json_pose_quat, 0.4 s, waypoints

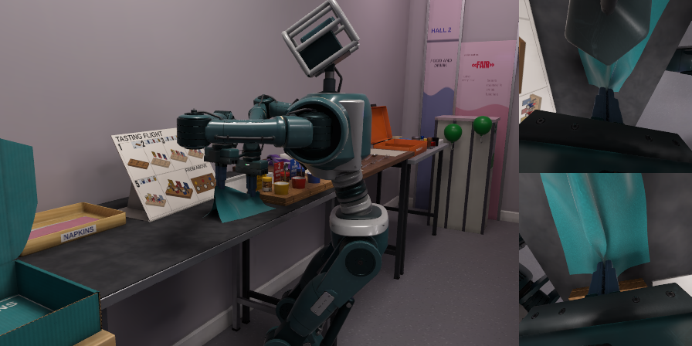R 298 -97 888, -1 0 -100, 93 -36 0, 2. L 363 59 947, 2 7 -100, -92 40 1, 2. Base. Camera -78 1413 1263, 22 -96 -19, -97 -23 0
{"right": {"position": [0.298, -0.097, 0.888], "rotation": [0.002, -0.824, -0.566, 0.002], "gripper": 0.002}, "left": {"position": [0.363, 0.059, 0.947], "rotation": [0.030, -0.546, 0.837, 0.024], "gripper": 0.002}, "base": [0.000, 0.000, 0.000]}

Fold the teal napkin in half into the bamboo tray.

{"right": {"position": [0.299, -0.098, 0.923], "rotation": [0.001, -0.822, -0.570, 0.002], "gripper": 0.000}, "left": {"position": [0.364, 0.061, 0.970], "rotation": [0.019, -0.554, 0.832, 0.019], "gripper": 0.000}}
